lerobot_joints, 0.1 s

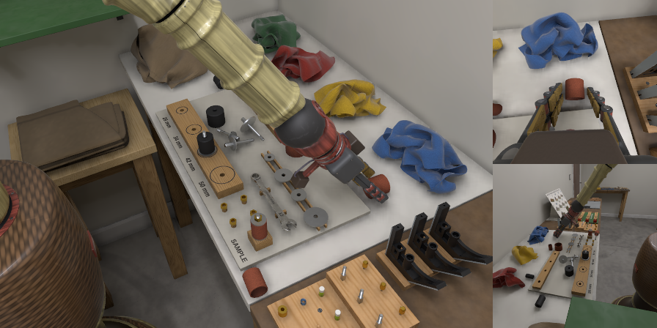R joints 19 26 44 74 88 9 -100, 766 -211 32, 59 -4 -80, -7 -100 0, 54. Torso joints 244. Base. Camera 310 -681 705, 27 67 -69, 90 -43 -7
{"j1.pos": 19.4, "j2.pos": 25.7, "j3.pos": 43.6, "j4.pos": 74.4, "j5.pos": 87.9, "j6.pos": 9.0, "j7.pos": -100.0, "grip.pos": 41, "t1.pos": 243.7, "forward.pos": 0.0, "left.pos": 0.0, "turn_left.pos": 0.0}

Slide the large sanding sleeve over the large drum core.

{"j1.pos": 19.4, "j2.pos": 25.7, "j3.pos": 43.6, "j4.pos": 74.4, "j5.pos": 87.9, "j6.pos": 9.0, "j7.pos": -100.0, "grip.pos": 29, "t1.pos": 243.7, "forward.pos": 0.0, "left.pos": 0.0, "turn_left.pos": 0.0}
